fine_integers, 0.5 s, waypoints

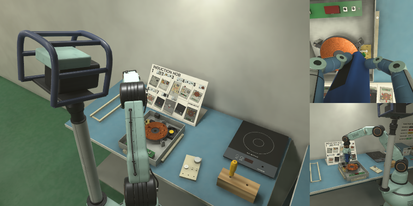R 436 367 189, -2 -4 -100, 55 83 -4, 35, tips 0 -27 146, 9 10 142, -32 15 146. Base. Camera -406 -379 1201, 62 45 -64, 55 -83 -4
43565,36666,18902,-9026,-30043,662,3460,0,-2738,14582,883,955,14152,-3240,1454,14646,0,0,0

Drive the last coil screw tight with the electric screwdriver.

43477,36633,18960,-8252,-30305,760,1971,100,-842,13782,713,694,14056,-780,-486,13448,-3,-30,1
